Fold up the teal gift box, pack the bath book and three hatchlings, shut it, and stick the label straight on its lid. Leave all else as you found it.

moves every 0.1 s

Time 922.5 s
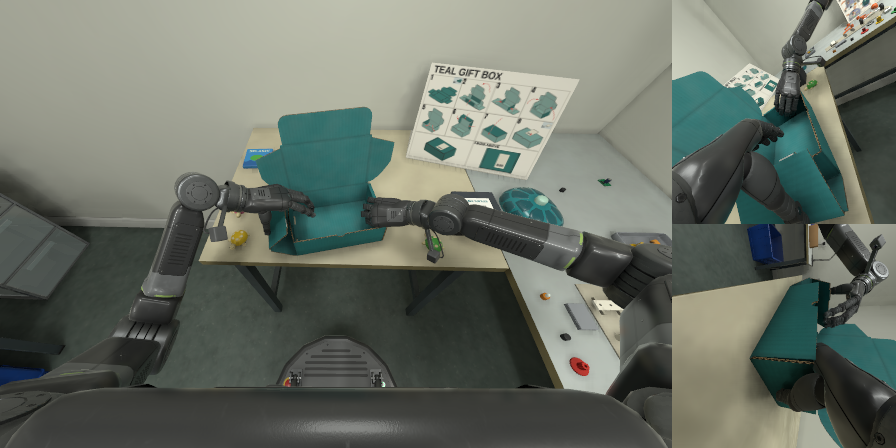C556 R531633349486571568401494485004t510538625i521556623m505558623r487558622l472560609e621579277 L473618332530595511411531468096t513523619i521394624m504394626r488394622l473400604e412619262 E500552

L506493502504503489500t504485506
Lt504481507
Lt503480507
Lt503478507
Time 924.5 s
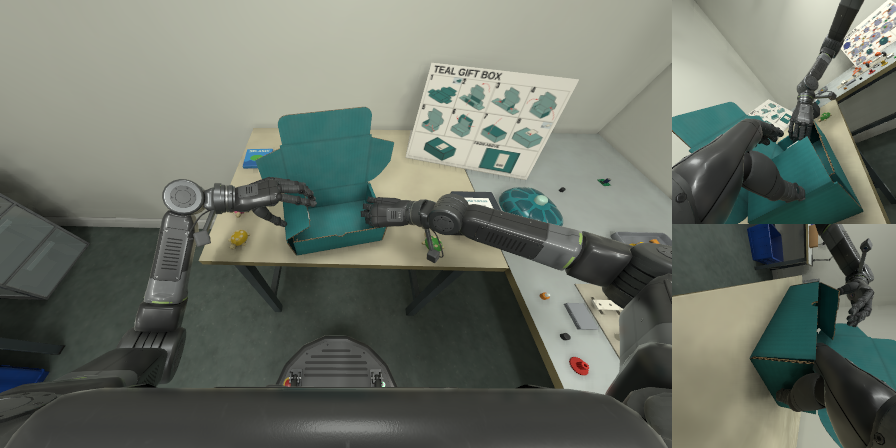C556 R530633349486571568401494485004t510538625i521556623m505558623r487558622l472560609e620579277 L476610332559579515423561481084t517493627i521394624m504394625r488393622l472396602e416623258 E500552

L503495500504504481500t499507499
L501495500504503483500t499510498
L501497502503501487500t500510498
L501499502501500493500t500510498
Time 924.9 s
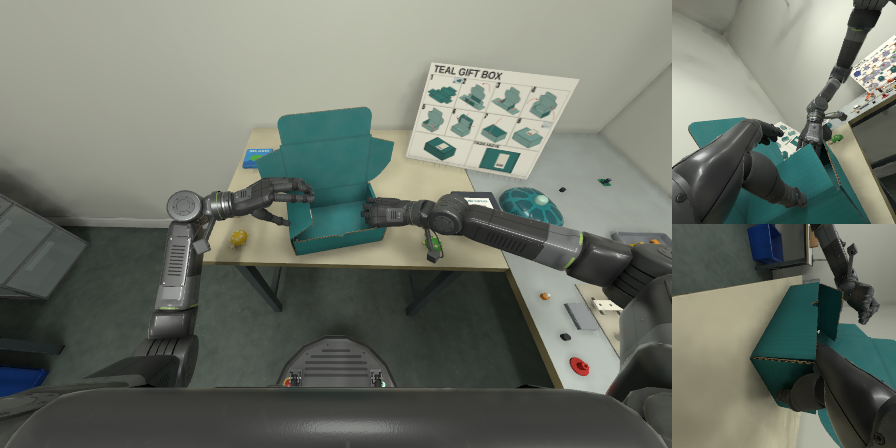C556 R530633349486571569401494485004t510538625i521556623m505558623r487558622l472560609e620579277 L477607332576563517438578487093t516502625i521394624m504394626r488393622l472396602e422626255 E500552

L501501502500500497500t499510498
Lt499511497
Lt499511497
Lt499511496
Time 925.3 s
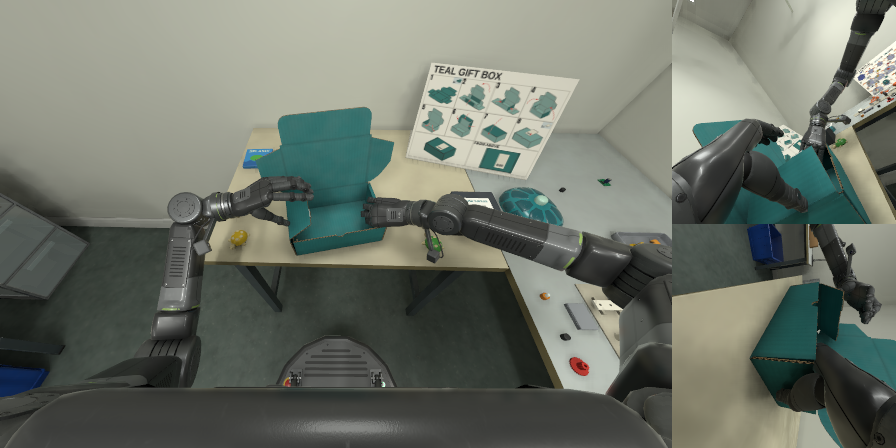C556 R530634349486571568401494485004t510538625i521556623m505558623r487558622l472560609e620579277 L477606332577561517440579487096t516506625i521394624m504394626r488393622l472396602e422626255 E500552

Lt499512496
Lt499512496
Lt499512496
Lt498512495
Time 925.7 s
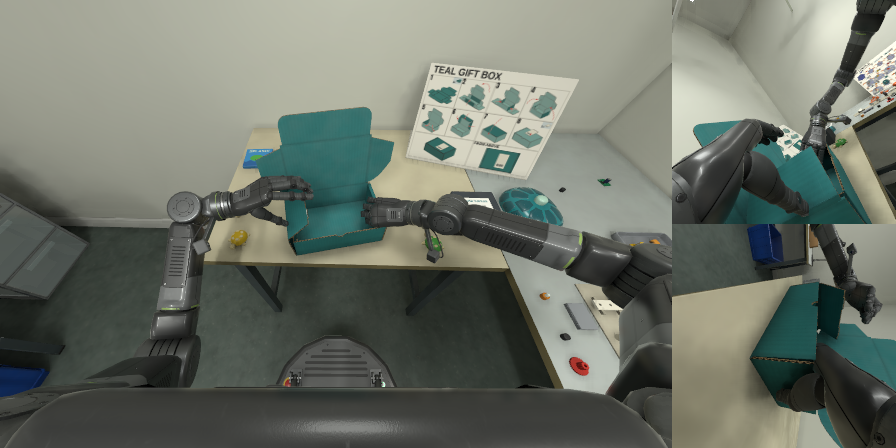C556 R530634349486571569401494485004t510538625i521556623m505558623r487558622l472560609e620579277 L477606332577561517440579487096t516510624i521394624m504394626r488393622l472396602e422626255 E500552

hold
L501506502t498511495
hold
hold
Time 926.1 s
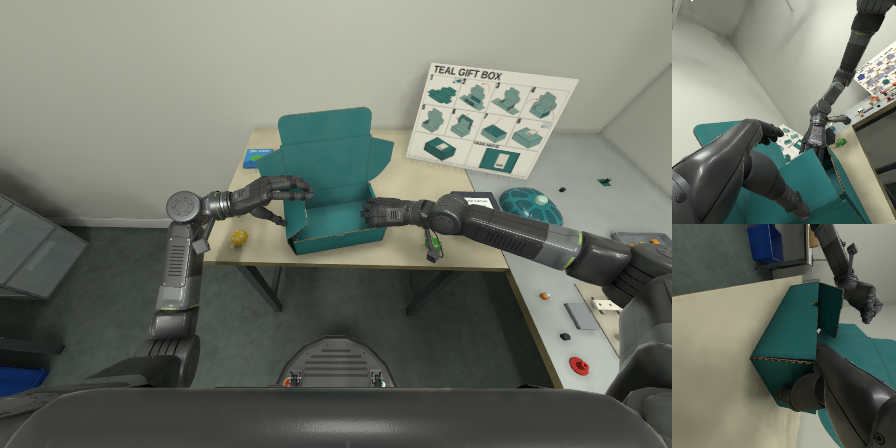C556 R530634349486571568401494485004t510538625i521556623m505558623r487558622l472560609e620579277 L477605332577562517440579487096t515512623i521394624m504394625r488393622l472396602e422626255 E500552

hold
L496506502500501498500
L490505502500501497500
L488507503500501497500t499509497
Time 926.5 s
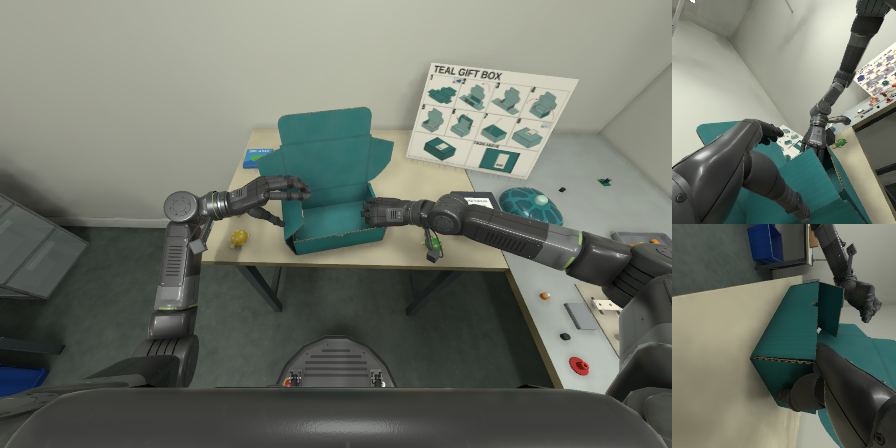C556 R530633349486571568401494485004t510538625i521556623m505558623r487558622l472560609e620579277 L475605332578561516441579488096t516515622i521394624m504394625r488393622l472396602e421626255 E500552

L490509505500500497500t498507497
L494509506501500496500t498503499
L497508507501500496500t499498501
L501506506501501497500t499495502
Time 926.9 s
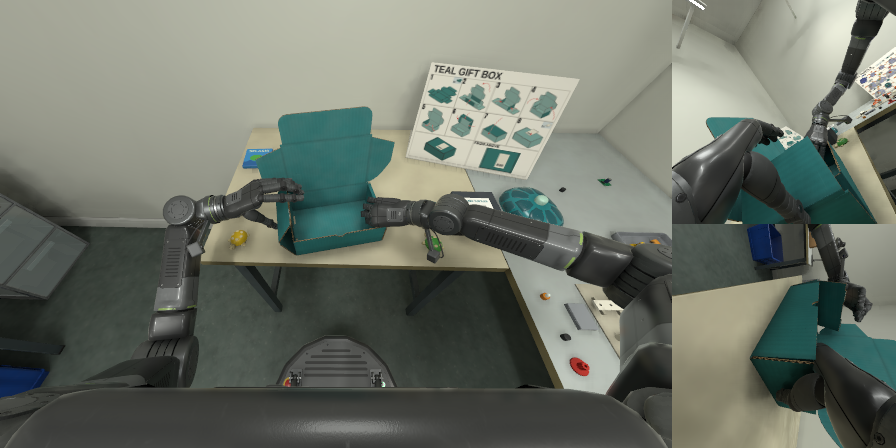C556 R530633349486571568401494485004t510538625i521556623m505558623r487558622l472560609e620579277 L472609333580557517444582488096t514521619i521394624m504394625r488393622l472395602e422626254 E500552

L505503506t499494502
L508501505500500499500t500493502
L508501504t500494502
L506501503t500495502
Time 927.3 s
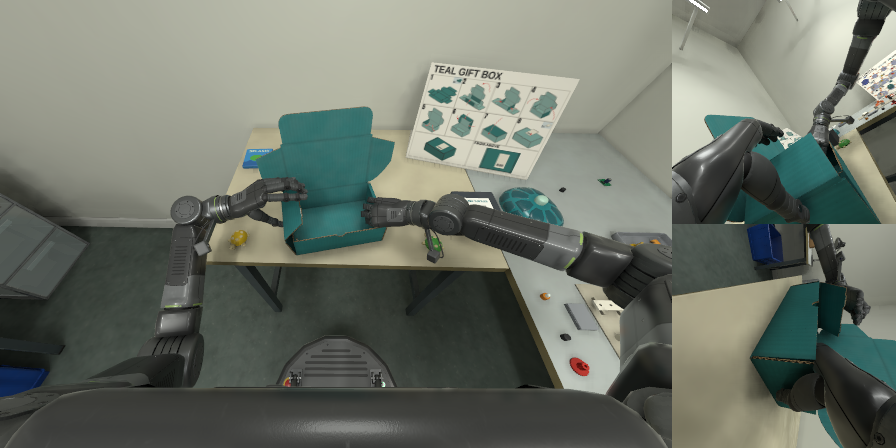C556 R530633349485571568401494485004t510538625i521556623m505558623r487558622l472560609e620579277 L474609335581556517445583489096t515515621i521394624m504394625r488393622l472395602e424626255 E500552

Lt500495502
Lt500495502
Lt499495501
hold
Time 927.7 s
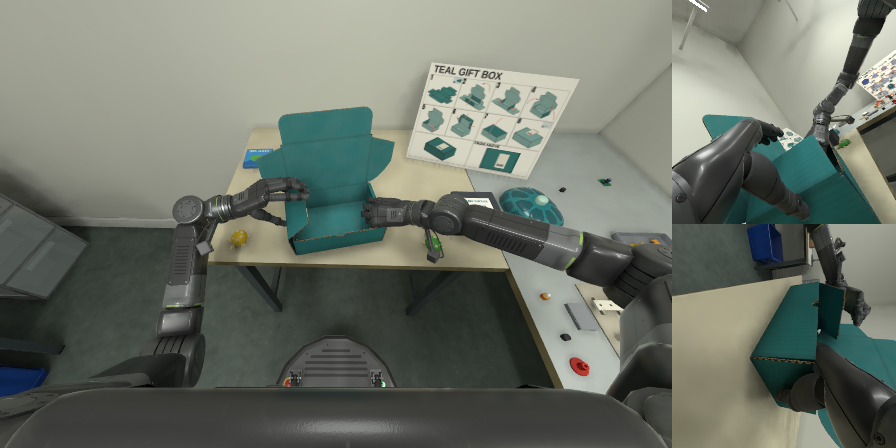C556 R530633349486571568401494485004t510538625i521556623m505558623r487558622l472560609e620579277 L475609335581556517445583489096t515512623i521394624m504394625r488393622l472395602e424626255 E500552

hold
Lt500497501
hold
hold
Lt500497501
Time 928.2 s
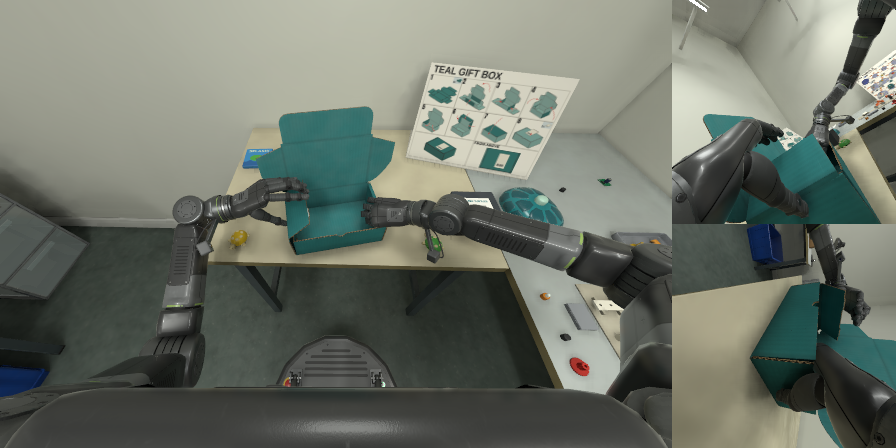C556 R530633349485571568401494485004t510538625i521556623m505558623r487558622l472560609e620579277 L475609335581556517445583489096t515510623i521394624m504394625r488393622l472395602e424626255 E500552

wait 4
Lt500498500
hold
Lt500499500
L500500501
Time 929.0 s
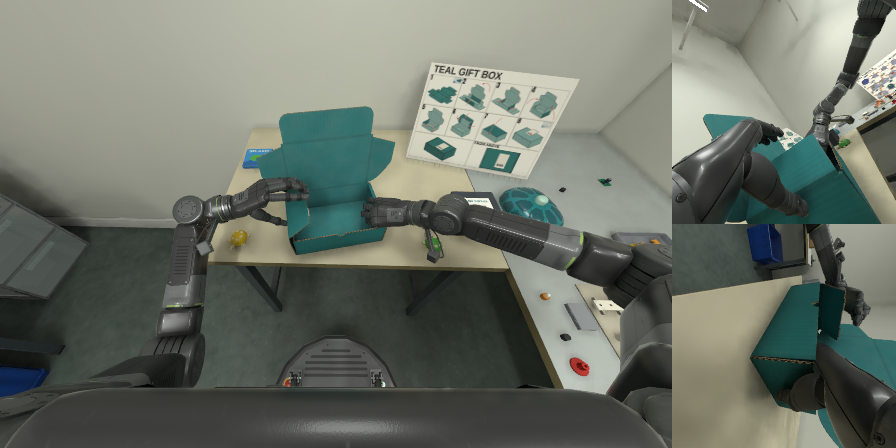C556 R530633349485571568401494485004t510538625i521556623m505558623r487558622l472560609e620579277 L475609335581556517445583489096t515510623i521394624m504394625r488393622l472395602e424626255 E500552

hold
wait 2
Lt500498500
hold
Lt500497500
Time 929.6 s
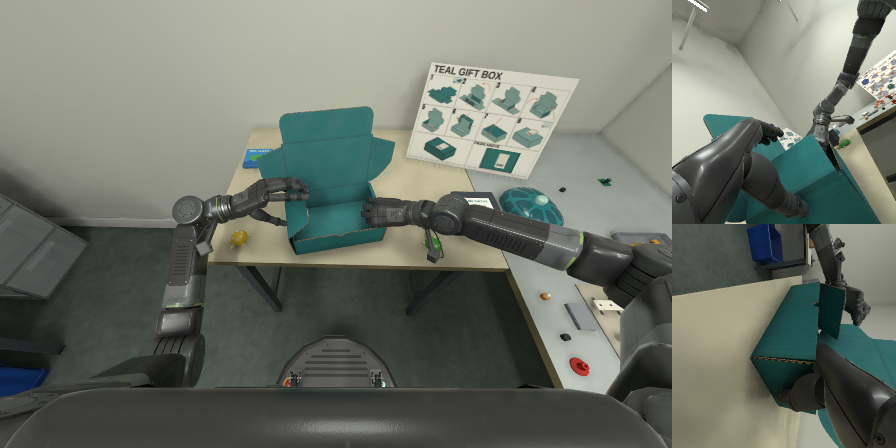C556 R530633349485571568401494485004t510538625i521556623m505558623r487558622l472559609e620579277 L475609335581556517445583489096t515510623i521394624m504394625r488393622l472395602e424626255 E500552

hold
hold
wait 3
Lt501499501
hold
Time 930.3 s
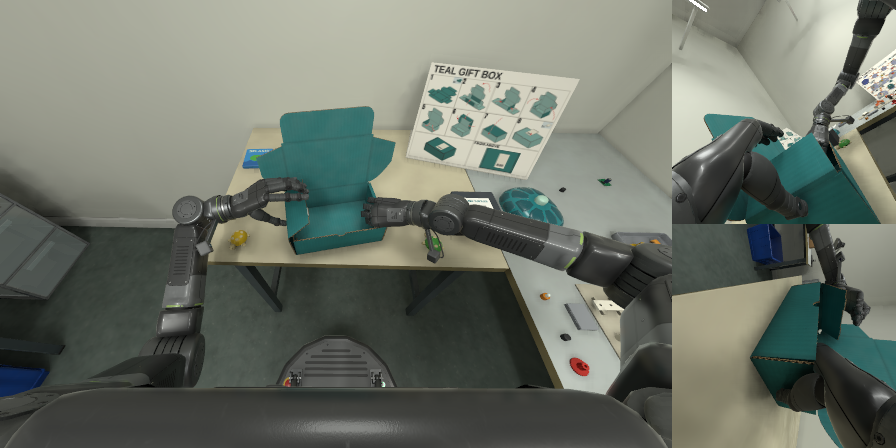C556 R530633349485571568401494485004t510538625i521556623m505558623r487558622l472559609e620579277 L475609335581556517445583489096t515510623i521394624m504394625r488393622l472395602e424626255 E500552

hold
Lt501498500
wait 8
Lt500498501
hold
hold
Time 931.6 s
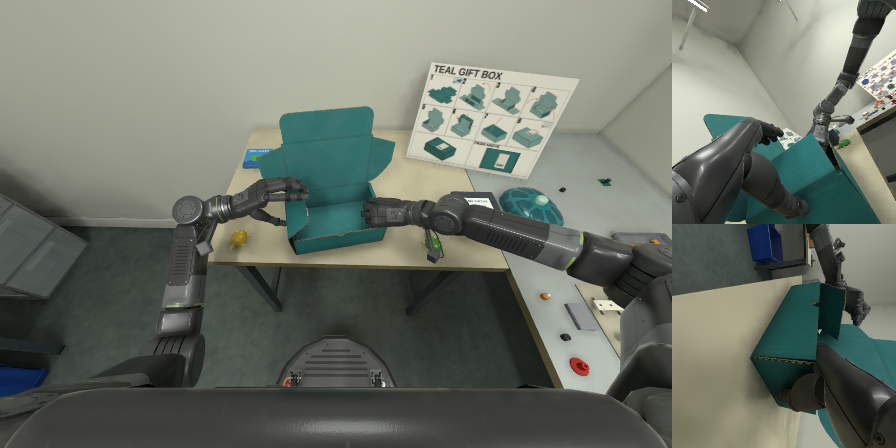C556 R530633349485571568401494485004t510538625i521556623m505558623r487558622l472559609e620579277 L475609335581556517445583489096t515510623i521394624m504394625r488393622l472395602e424626255 E500552

hold
Lt500498500
Lt500498500
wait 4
L499501501501500496500t500492503i500508501m500504500r500504500l500503502
L498501501501500492500t500493502i500513501m500510500r500510500l500507504
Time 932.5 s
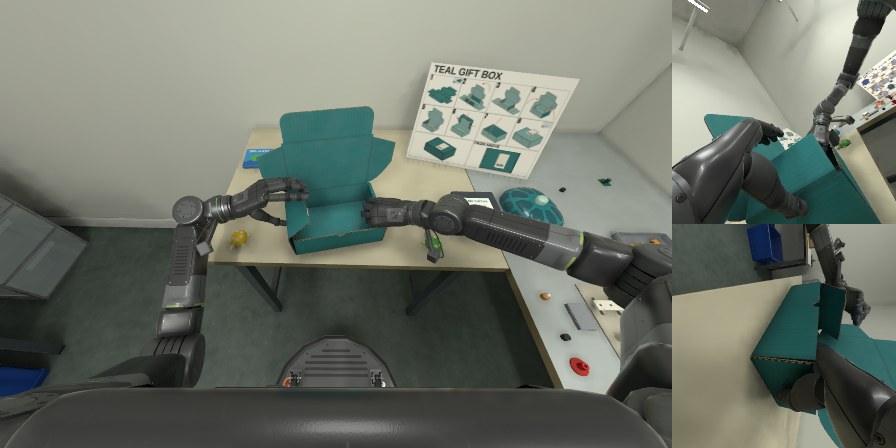C556 R530633349485571568401494485004t510538625i521556623m505558623r487558622l472559609e620579277 L475609335582554517447584489096t515509623i521397625m504395625r488395622l472396603e424626255 E500552

L497502501501500493500t500495502i500514501m500512500r500511500l500509505
L498502502501500496500t500499500i500511500m500512500r500511500l501510504
L498503502i500505500m500511500r500511500l501509503
L498504502t499500500i500503500m500505500r500504500
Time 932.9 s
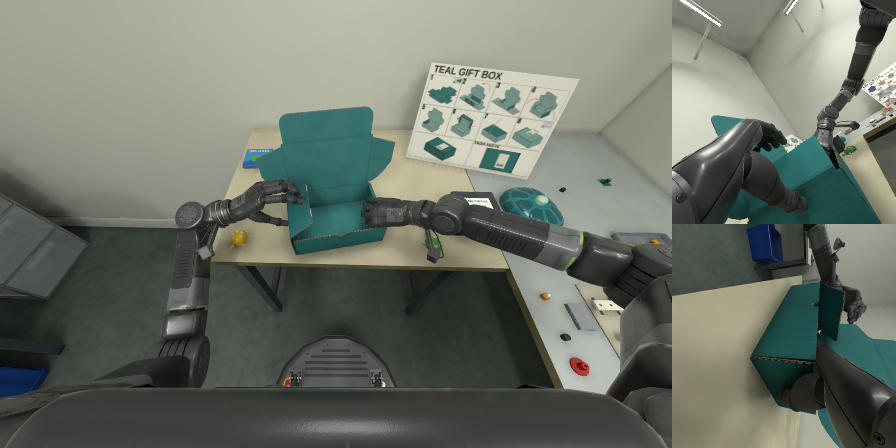C556 R530633349485571568401494485004t510538625i521556623m505558623r487558622l472559609e620579277 L474610335586548518453588491080t516506624i521413626m504411625r488410622l473409608e426627254 E500552

Lt499498501i500501500m500499500r500505500l500504501
L499503502t500491502i500503500m500499500r500505500l500504501
L499504502i500503500
L499504501
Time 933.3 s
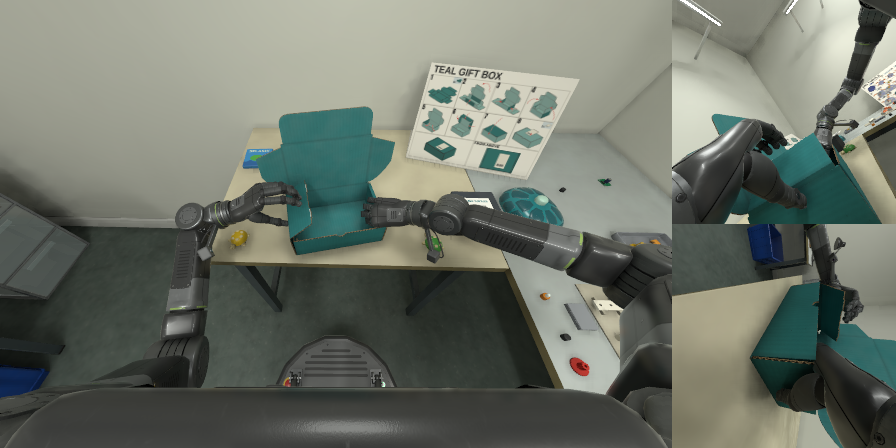C556 R530633349486571569401494485004t510538625i521556623m505558623r487558622l472559609e620579277 L473611335586548518453588490073t516501626i521415626m504411626r488416622l473414609e426627254 E500552

L499503501500501501500t500496500m500501500
L499503502t500497500i500501500r500501500l500501500
L500503502499500502500t500497500i500501500m500502500
L500503502499500502500i500502500r500502500l500501500
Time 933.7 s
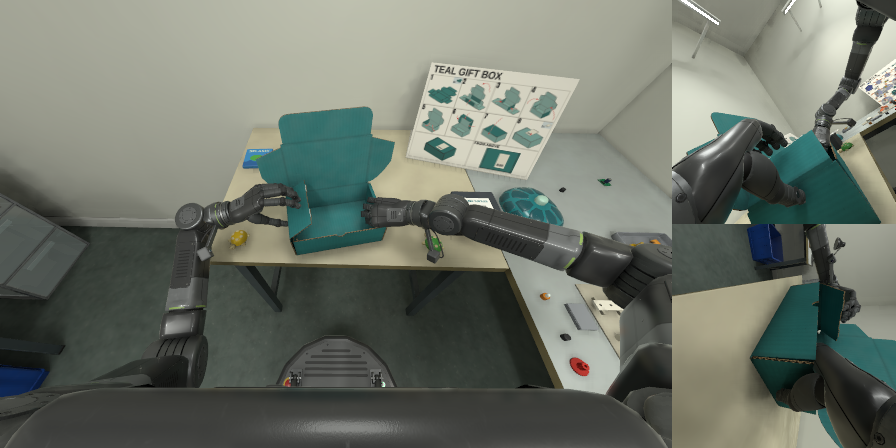C556 R530633349486571568401494485004t510538625i521556623m505558623r487558622l472559609e620579277 L472613335585550517451587490068t516497626i521417626m504412626r488417622l473415610e425627254 E500552

Lt499497500l500501500
Li500502500m500501500r499502500l500502500
Lm500502500
Lt500498500r500502500
Li500501500l500501500
Lt499497500i500502500m500501500
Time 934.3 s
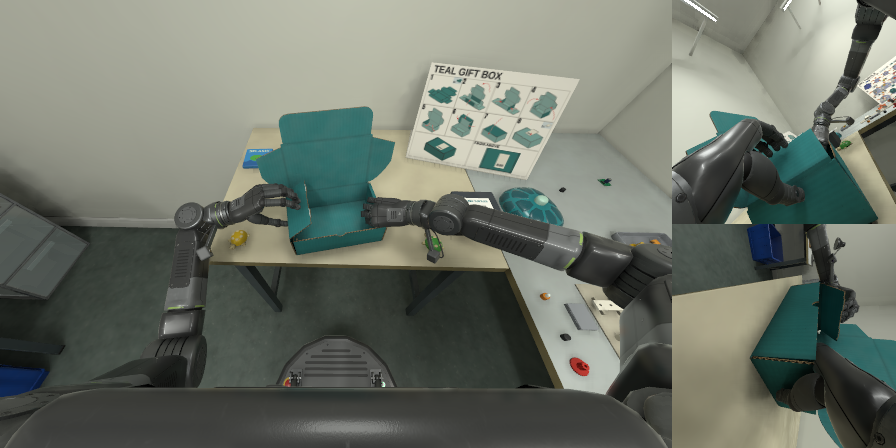C556 R530633349486571569401494485004t510538625i521556623m505558623r487558622l472559609e620579277 L472613335584551517450586490063t516495626i521419626m504415626r488420622l473418610e425627254 E500552

Lm500501500r500501500l500501500
Lm500502500r500501500l500501500
L501501502500500501500t500497499i500501499r500502500l500501500
L502501502499500503500l500501500
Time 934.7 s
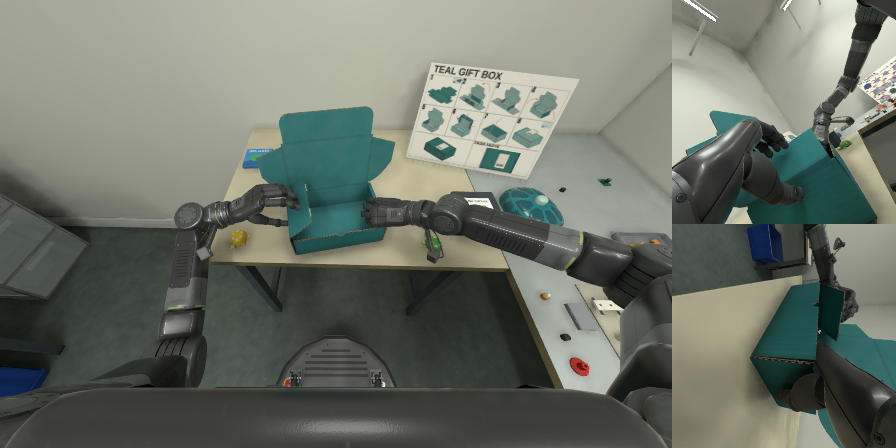C556 R530633349485571568401494485004t510538625i521556623m505558623r487558622l472559609e620579277 L472613335584551517450586490060t516494625i521421625m504417626r488421622l473419610e425627254 E500552

L502501502499500505500t500496500i500502500m500502500r500502500l500502500
L501502502499500505500t499495499i500504500m500504499r500504500l500504500
L500502502499499505500t499494499i500504500m500504499l500504500
L500503502498499506500t500494500i500504500m500504500r500504500l500504500
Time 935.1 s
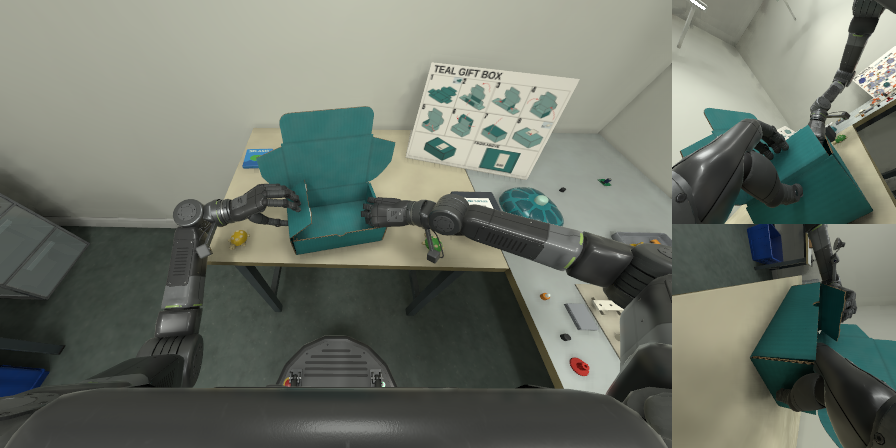C556 R530633349485571568401494485004t510538625i521556623m505558623r487558622l472559609e620579277 L473614335580557516444582489053t516490624i521425625m504420625r488425622l473423610e423626255 E500552

L501503502498500507500t500494500i500505500m500505500r500505500l500505500
L501503503499500507500t500494500i500505500m500505500r500505500l500505500
L500503503499500508500t500494500i500505500m500504500r500504500l500504500
L500504502498500509500t500494500i500505500m500504500r500504500l500504500
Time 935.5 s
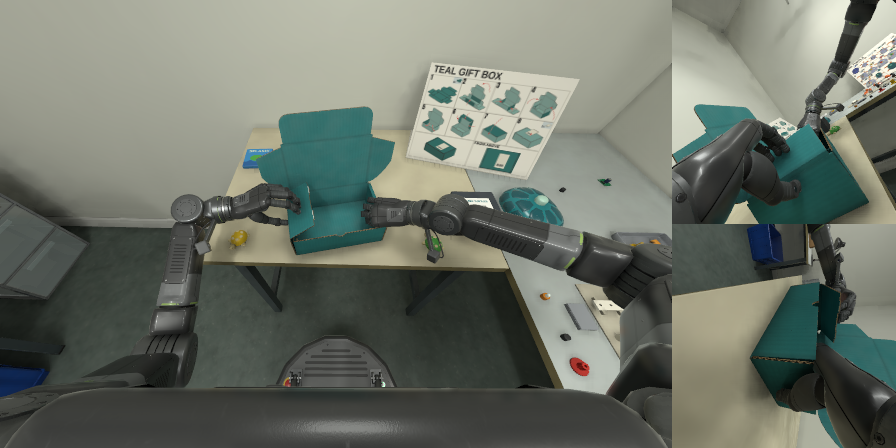C556 R530633349486571568401494485004t510538625i521556623m505558623r487558622l472559609e620579277 L472615335574566515436575487042t516485625i521430625m504426625r488431622l472429610e420625256 E500552

L502503502498500509500t500494500i500505500m500504500r500504500l500504500
L502502503498500509500t500494499i500505499m500505500r500505500l500505500
L502501503498500507500t500494499i500506499m500505500r500505500l500505500
Lt499494499i500506499m500504500r500504500l500504499
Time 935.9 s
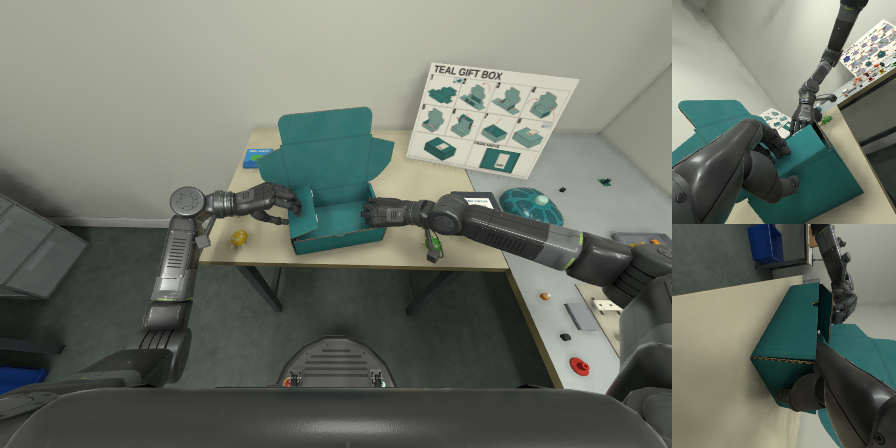C556 R530633349486571569401494485004t510538625i521556623m505558623r487558622l472560609e620579277 L473617336565575513427567485031t516479624i521435625m504432625r488437622l472435610e417623258 E500552

L501500501500500501500m500503500r500503500l500503499
Lt500495500i500504500m500503500r500503500l500503500
Lt500495500i500504500
L500501502t500496500m500502500r500503500l500503500
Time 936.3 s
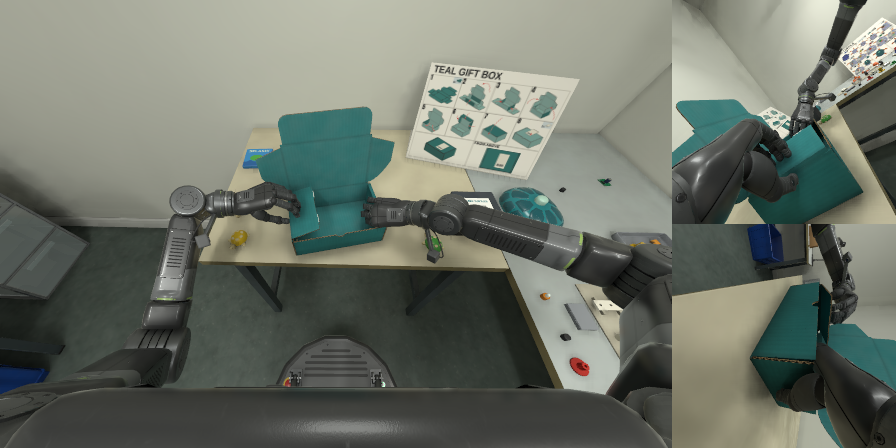C556 R530633349486571569401494485004t510538625i521556623m505558623r487558622l472559609e620579277 L473616336565575513426566485025t515477624i521438625m504436625r488441622l472439609e417623258 E500552

Li500504500m500503500r500503500l500503500
L501502502499500505500t500498500r500503500l500503500
L503504502497500513500
L504506502496500517500t500499500
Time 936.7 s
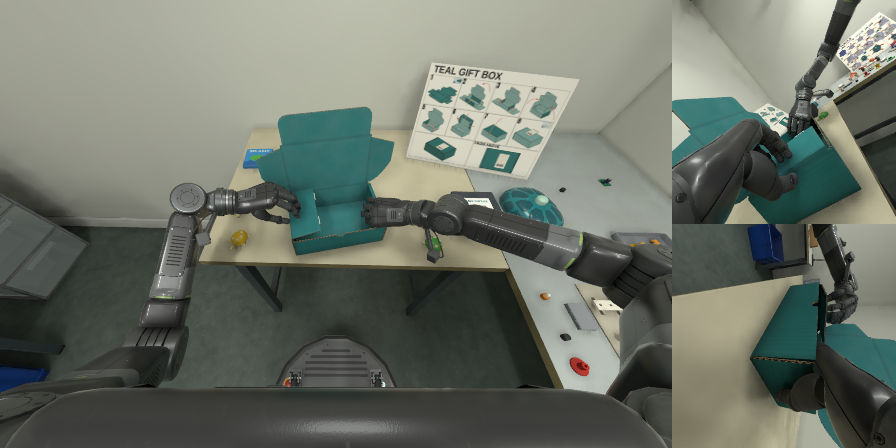C556 R530633349486571569401495485004t510538625i521556623m505558623r487558622l472560609e620579277 L473617336559580512422560484021t515475624i521440626m504438625r488444622l472442609e416622260 E500552

L504507502496500518500r500501499
L504509503496500519500i500501500
L505509503497500519500e498492516
L505511503501498518500t500501500r500499500
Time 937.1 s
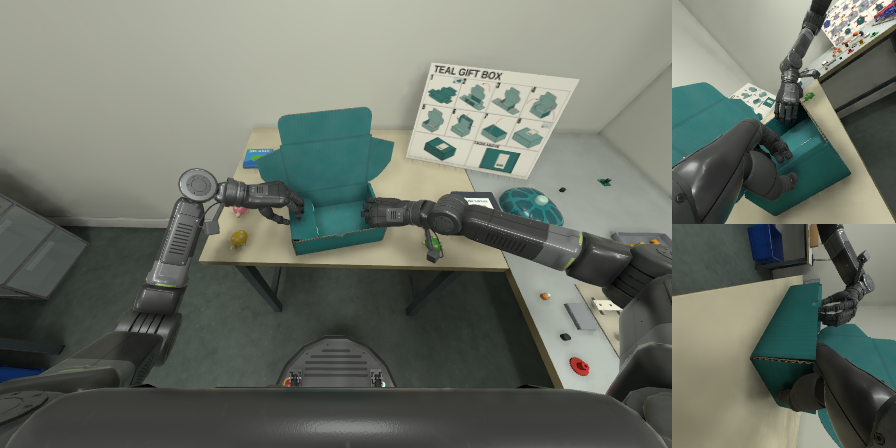C556 R530633349486571569401495485004t510538625i521556623m505558623r487558622l472560609e620579277 L473620336536593508409537482020t515475624i521441626m504439625r488444621l472442609e413617266 E500552

L506513502505497517500
L504514501509497515500
L503513500512497512500r500499500
L503513500515497510500
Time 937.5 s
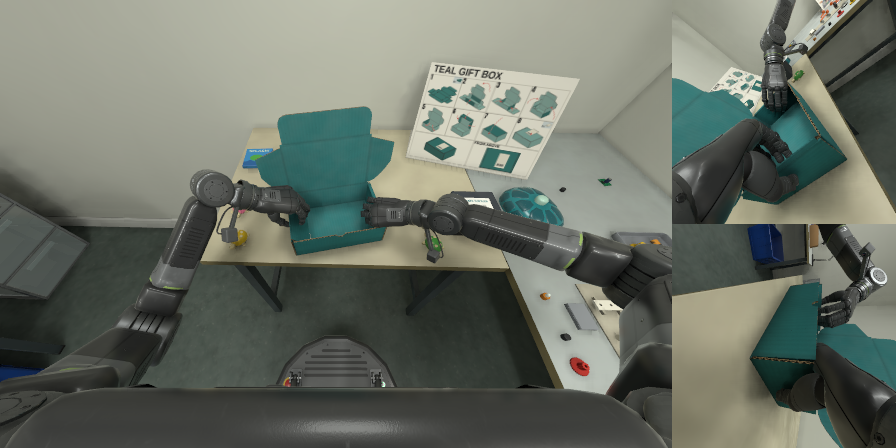C556 R530633349486571569401495485004t510538625i521556623m505558623r487558622l472560609e620579277 L474624337515597520404519481023t515477625i521440626m504439625r488443621l472442609e412617265 E500552

L502512500517497508500
L501512499517497506500i500501499
L501511499517497505500r500499500
L501508500513498503500
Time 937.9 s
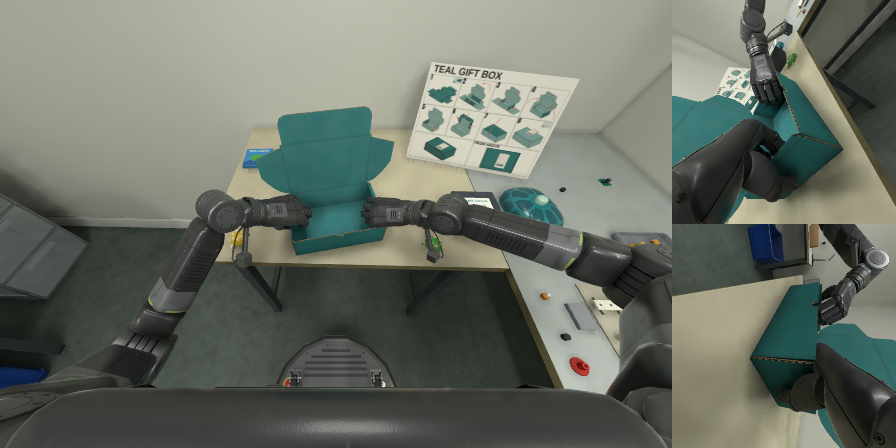C556 R530633349486571569401495485004t510538625i521556623m505558623r487558622l472560609e620579277 L475628337505590543403515480024t515477625i521439626m504439625r488442621l472442609e411621257 E500552

L500505501
hold
Lr500499500
hold
L499503501501500501500t501494499i500505499m500501500
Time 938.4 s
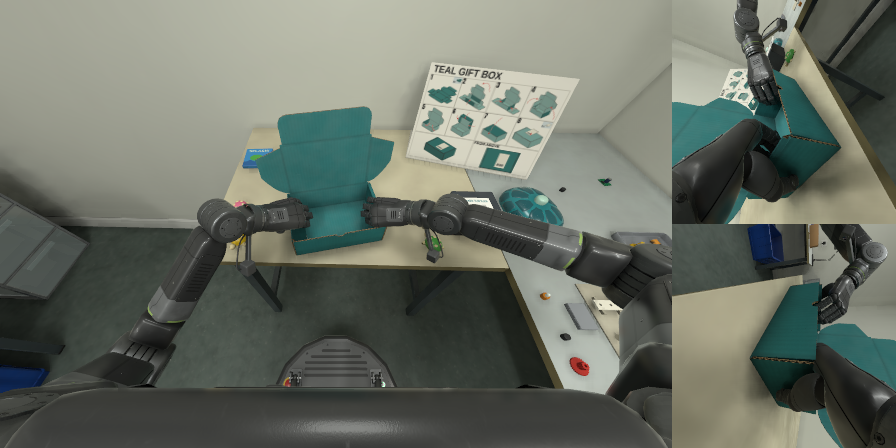C556 R530633349486571569401495485004t510538625i521556623m505558623r487558622l472560609e620579277 L475629337504587549403515480024t515478625i521438626m504439625r488441621l472442609e410621254 E500552

L498504501507498501500t502483496i499510497m500504499r500501500
L497505500512497500500t502479494i499513496m500505498
L496506499514497500500t502478494i499515495m500506498r500502499l500502500
L496505499515497500500i499516495m500506498e502507470
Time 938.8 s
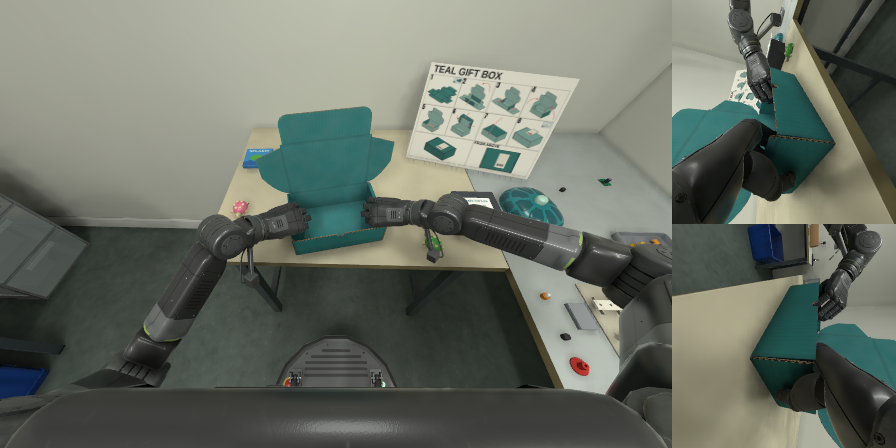C556 R530633349486571569401495485004t510538625i521556623m505558623r487558622l472560609e620579277 L474629337501578562404518480016t514471623i521440625m504440625r488442621l472443609e410623247 E500552

L496505500515497500500t504480494i499517494m500507497r500502499e503506469
L496505500513498500500t505480494m500508497e502504473
L495505501508498499500t505480494i499517494l501502499e499501481
L494505502503499498500t506480493i499517493m501508496r501503499l501503499
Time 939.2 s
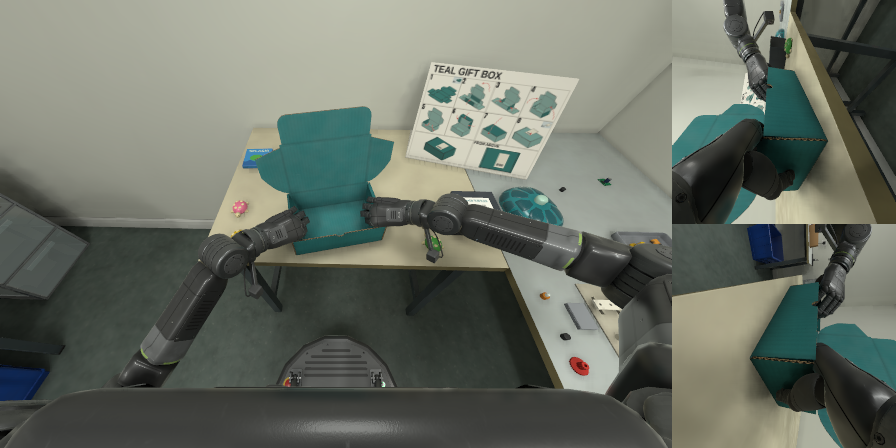C556 R530633349486571569401495485004t510538625i521556623m505558623r487559622l472560609e620579277 L473630336501568573404522480013t513469623i521442626m504441625r487441621l471442610e410625237 E500552

Lt506479493i499517493r501504499l502504499
hold
R502513500 L495504503t507478493i498518493m500509496r500505498
Lt507477492
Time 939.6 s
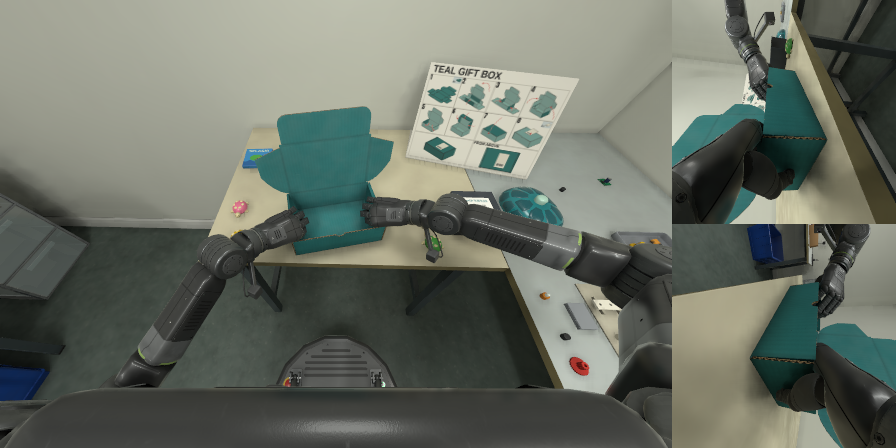C556 R530633349486571569401494485004t510538625i521556623m505558623r487559622l472560609e620580277 L473630336501568573404522481011t514468623i522442625m505441625r488441621l472442610e409624237 E500552

hold
Lt507476490i497519491m500510495l501506498
hold
hold
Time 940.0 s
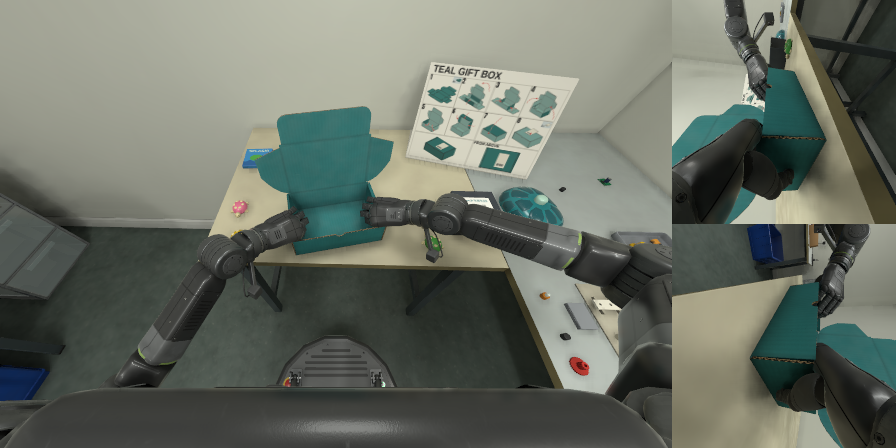C556 R530633349486571569401494485004t510538625i521556623m505558623r487559622l472560609e620580277 L473630336501568573404522481011t513468623i516443625m504442625r487441621l471442610e409624237 E500552

Lt509475490r501505498
hold
Lt507486497i503509498m500503501r500502500
Lt505487499i503513495m501513493r501512494
Lr501513494
Lr501512494
Lm500511494r501510495
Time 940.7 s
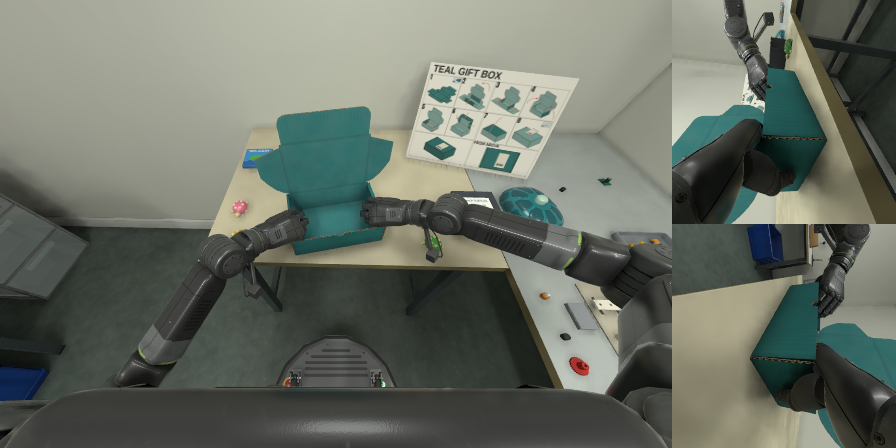C556 R530633349486571569401494485003t510538625i521556623m505558623r487559622l472560609e620580277 L473630336501568573404522481012t514470625i519444625m505443624r487443620l472443609e409624237 E500552

Lt504484498
hold
hold
hold
hold
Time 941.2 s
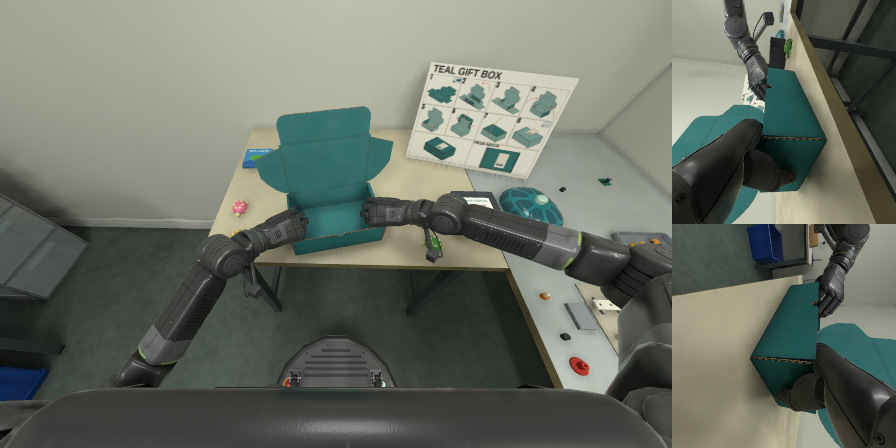C556 R530633349486571569401494485004t510538625i521556623m505558623r487559622l472560609e620580277 L473630336501568573404522481012t513470626i519444625m505443624r487443620l471443609e409624237 E500552

L494506503501498497500
L494508502501498496500
L494510502
L494511503
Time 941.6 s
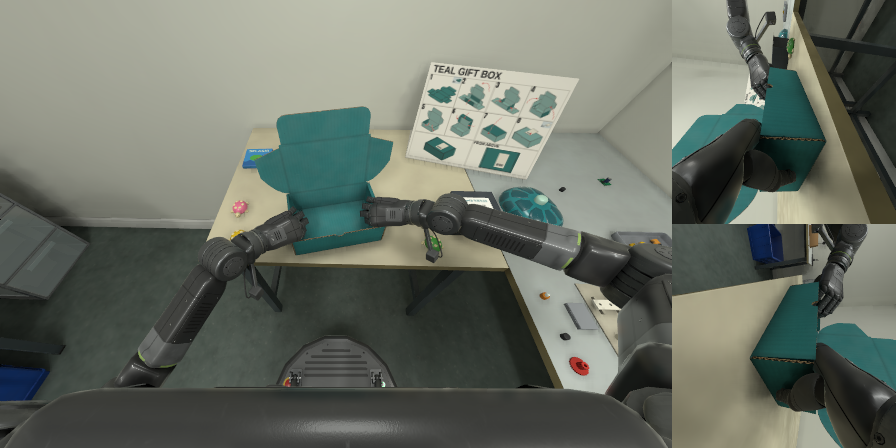C556 R530633349486571569401494485004t510538625i521556623m505558623r487559622l472560609e620580277 L473630337502566575405525481012t513471626i519445624m504444624r487443620l471442610e409624236 E500552

L494513502
L494515502498499500500
L495517502498499503500
L495518502497499505500t505485498i501510496
